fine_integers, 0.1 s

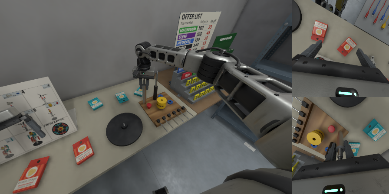R 571 -140 149, 0 -1 -100, 43 90 -1, 24. L 353 346 162, -36 -21 -91, -50 87 0, 110. Base. Head -16 43. Camera 120 -23 499, 71 -20 -68, -27 -96 0
57071,-14021,14936,-6951,-30611,96,2435,35314,34637,16213,6985,-26258,1593,11000,0,0,0,-2751,7443

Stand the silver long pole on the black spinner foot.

56133,-12925,16636,-5610,-30888,97,0,35294,34645,16228,6985,-26261,1595,11000,10,5,0,-2751,7444
